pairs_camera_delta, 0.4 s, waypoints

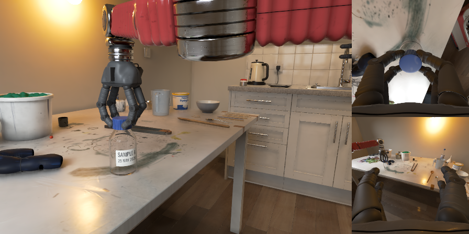R 612 -226 814, -99 3 15, 14 -22 97, 126, tips 18 -74 147, 18 74 147, -18 74 147, -18 -74 147. L -135 12 601, -3 98 20, 91 11 -40, 22, tips 20 19 144, 18 -19 145, -18 -20 145, -18 21 145. Camera 260, 1 -98 -19

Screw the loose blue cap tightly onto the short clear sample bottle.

R: position x=-4 y=+0 z=+1 rotation rx=+0.0 ry=+0.0 rz=-0.2 | L: position x=-1 y=+5 z=+2 rotation rx=-0.7 ry=+1.0 rz=-0.4 grip=-13 thumb thumb_x=+0 thumb_y=-1 thumb_z=+0 index index_x=+0 index_y=+1 index_z=+0 middle middle_x=+0 middle_y=+1 middle_z=+0 ring ring_x=+0 ring_y=-1 ring_z=+0
